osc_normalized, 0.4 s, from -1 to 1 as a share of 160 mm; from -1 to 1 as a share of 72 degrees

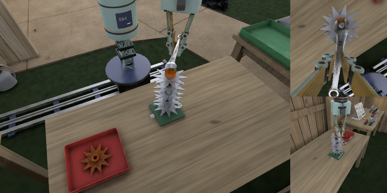R 882 -5 325, 0 0 -100, -68 -73 1, 20. Camera 1362 -327 741, -58 21 -79, 39 92 -4

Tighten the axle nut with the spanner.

[0.121, 0.094, -0.005, -0.001, -0.004, -0.218, 0.90]
